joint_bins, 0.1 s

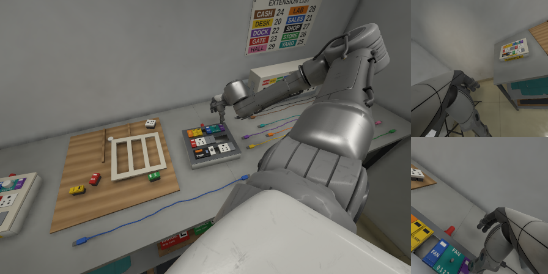R joints -11 100 -32 111 23 -35 99, 470 -643 85, 3 -3 -100, 84 -53 4, 74, tips 11 7 134, 26 97 136, 7 97 135, -11 44 72. L joints 35 137 -59 133 103 -20 18, 407 560 310, 0 0 -100, -100 0 0, 104, tips 9 10 133, 25 -112 135, 6 -113 135, -11 -113 131. Torso joints 782. Base. Head -52 46. Camera 103 -66 641, 42 -55 -72, -79 -61 0

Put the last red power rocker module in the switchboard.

128 130 127 126 127 141 120 184 128 128 128 128 128 128 128 128 128 128 128 128 128 128 128 128 127 128 129 255 128 128 128 128 128 128 128 128 128 128 128 128 128 128 128 128 128 128
